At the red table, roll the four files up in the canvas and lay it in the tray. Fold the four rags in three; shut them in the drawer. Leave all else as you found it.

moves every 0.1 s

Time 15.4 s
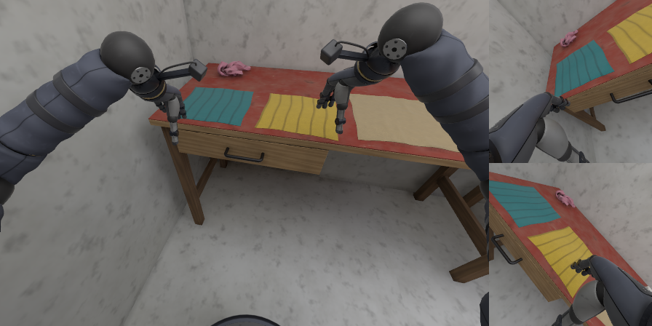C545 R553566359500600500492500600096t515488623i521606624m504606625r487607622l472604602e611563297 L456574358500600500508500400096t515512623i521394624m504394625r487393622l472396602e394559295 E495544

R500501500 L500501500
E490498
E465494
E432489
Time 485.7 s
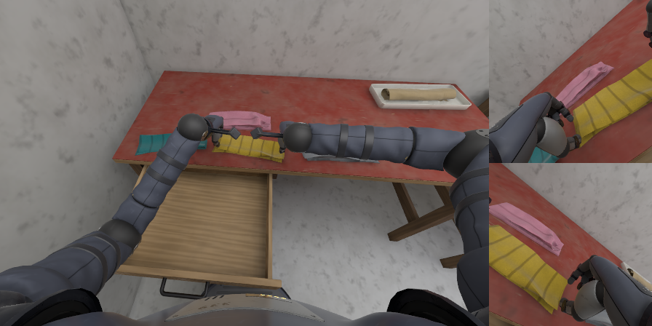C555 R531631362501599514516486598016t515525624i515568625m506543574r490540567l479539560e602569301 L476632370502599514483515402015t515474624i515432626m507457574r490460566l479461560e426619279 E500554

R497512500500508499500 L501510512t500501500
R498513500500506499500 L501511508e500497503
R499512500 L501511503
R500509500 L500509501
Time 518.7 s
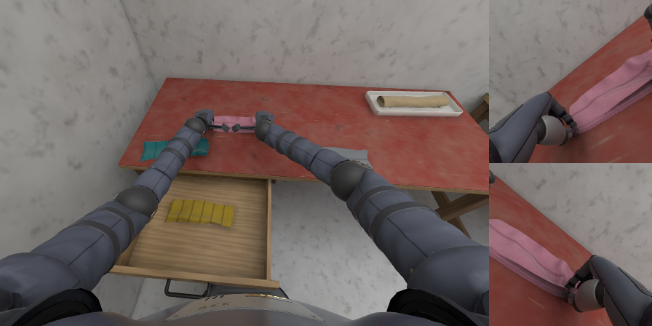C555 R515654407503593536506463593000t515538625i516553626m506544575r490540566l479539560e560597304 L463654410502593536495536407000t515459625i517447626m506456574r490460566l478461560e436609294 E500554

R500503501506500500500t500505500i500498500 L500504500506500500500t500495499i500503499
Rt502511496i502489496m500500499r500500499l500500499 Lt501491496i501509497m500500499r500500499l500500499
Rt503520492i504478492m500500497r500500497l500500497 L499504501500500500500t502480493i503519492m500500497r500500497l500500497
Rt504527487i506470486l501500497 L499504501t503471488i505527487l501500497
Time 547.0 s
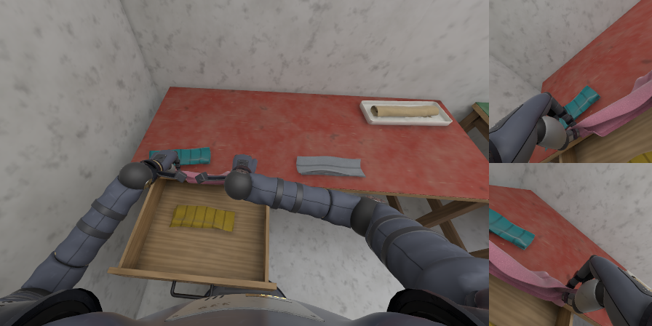C555 R494648340501598517509483598000t515536625i517551625m507545563r490543556l478542551e571611290 L438648345502599517492517402000t515464625i517448626m506455563r490457556l478458551e396618245 E500554

R489512471 L489512472
R489512472498500500500 L489512472498500500500
R489513472 L489513472
R490515473499500500500 L490515473498500501500
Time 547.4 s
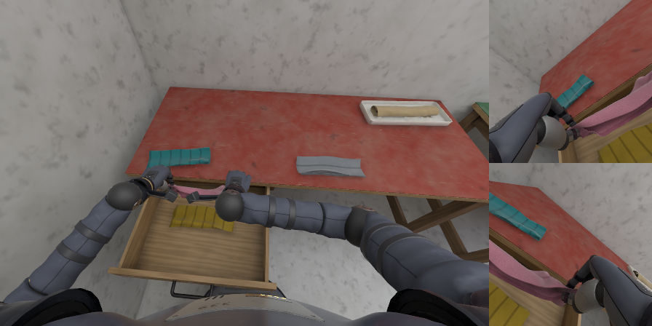C555 R490653327501599515509485598000t515536625i517551625m507545563r490543556l478542551e568615285 L433653332502599515492515402000t515464625i517448626m506455563r490457556l478458551e391615233 E500554

R491518474498500500500e493509490 L491518474498500501500
R492521476e494508490 L492521476498500500500
R493523478498500500500e495509489 L494524478498500500500
R495526481498500500500e496509487 L495526480498500500500
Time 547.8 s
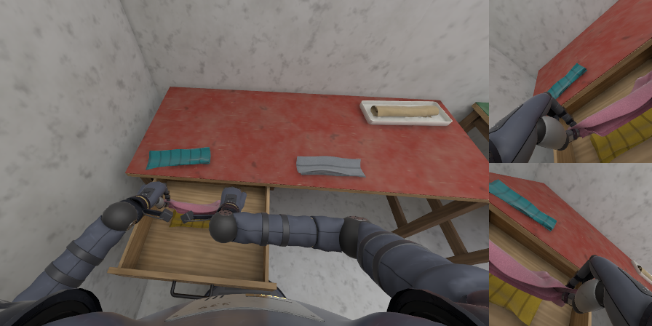C555 R486662317501599513509487599000t515536625i517551625m507545563r490543556l478542551e565619280 L430662322501599512491512401000t515464625i517448626m506455563r490457556l478458551e389612222 E500554

R496528483498500500500e497508487 L496528482498500500500
R497528483e497507488 L496528484
R497527484498500501500 L497528484498500501500
R497524487 L497524486
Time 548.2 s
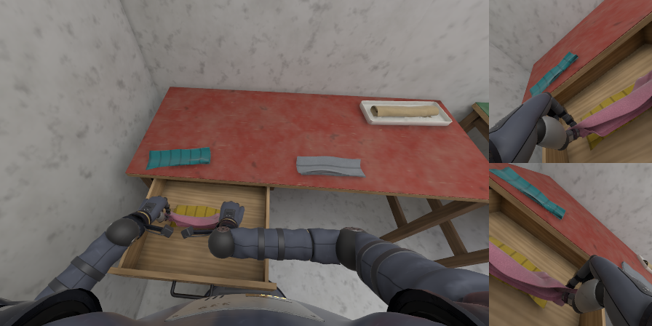C555 R485674310501600510509490599000t515536625i517551625m507545563r490543556l478542551e563623275 L429674315501600509491510401000t515464625i517448626m506455563r490457556l478458551e391612216 E500554

R497521489499500500500 L498520489499500500500
R498515491 L498515492
R499510494 L499511494499500500500
R500506498
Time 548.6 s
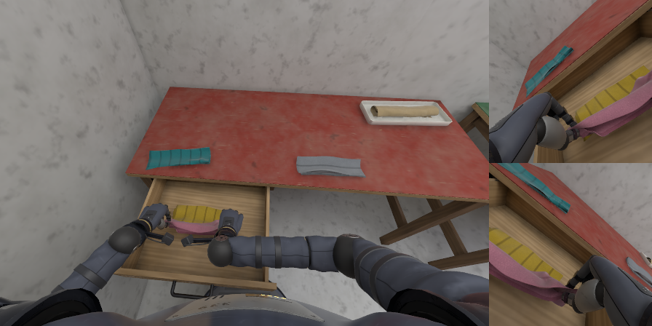C555 R484680307501600509509490599000t515536625i517551625m507545563r490543556l478542551e562625272 L428680311501600508491508401000t515464625i517448626m506455563r490457556l478458551e392612213 E500554

L500502499
hold
hold
hold
R501505500 L500505501
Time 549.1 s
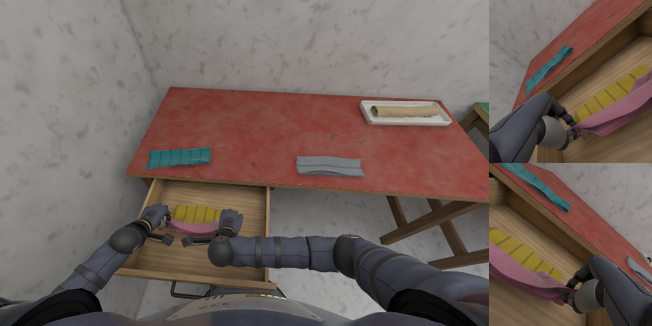C555 R484680307501600509509491599000t515536625i517551625m507545563r490543556l478542551e562625271 L428680311501600508491508401000t515464625i517448626m506455563r490457556l478458551e392612213 E500554

R501509501 L500509501
R500512501 L501512501
R500514501 L501514501
R500514501e498500501 L501514501
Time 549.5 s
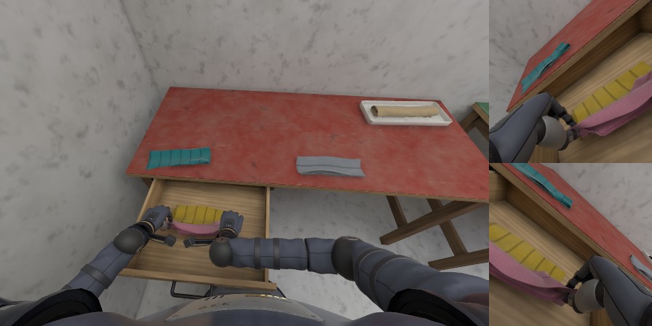C555 R484686307501600509509491599000t515536625i517551625m507545563r490543556l478542551e561625270 L428685312501600508491508401000t515464625i517448626m506455563r490457556l478458551e394614214 E500554

R500514500 L500514500
R500513498499500500500 L500513498
R499512494 L499512494
R499510491 L499510490
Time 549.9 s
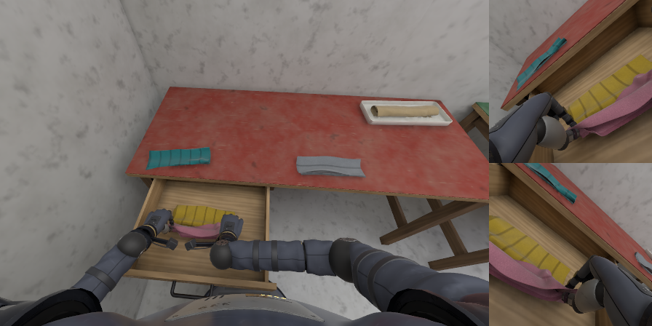C555 R484691305501600508509492599000t515536625i517551625m507545563r490543556l478542551e560626269 L428690310501600508491508401000t515464625i517448626m506455563r490457556l478458551e396615213 E500554

R499508489 L499508489499500500500
R499507488499500500500 L499508489
R499507488 L499508488
R499507488 L499507487499500500500e499496493
